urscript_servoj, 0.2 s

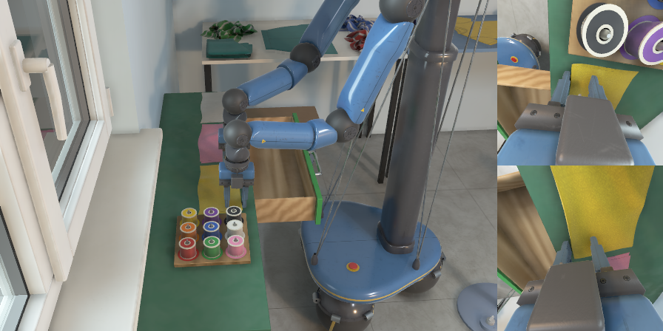R joints -42 41 48 -2 -88 -48, 523 173 769, 4 0 -100, 100 0 4, 39. L joints 18 17 88 1 -102 72, 525 357 766, 4 0 -100, 100 -1 4, 38. Torso joints 618. Base. Camera 565 1553 1682, -5 -83 -55, -100 7 0
servoj([-0.7313, 0.7158, 0.8455, -0.0276, -1.5339, -0.8387]) # right
rq_move(149) # right
servoj([0.3135, 0.2953, 1.5280, 0.0102, -1.7837, 1.2519]) # left
rq_move(152) # left
set_torso([0.618])
set_base([0.000, 0.000, 0.0000])

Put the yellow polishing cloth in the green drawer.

servoj([-0.7307, 0.7229, 0.8191, -0.0272, -1.5156, -0.8390]) # right
servoj([0.3127, 0.2947, 1.5030, 0.0101, -1.7589, 1.2524]) # left
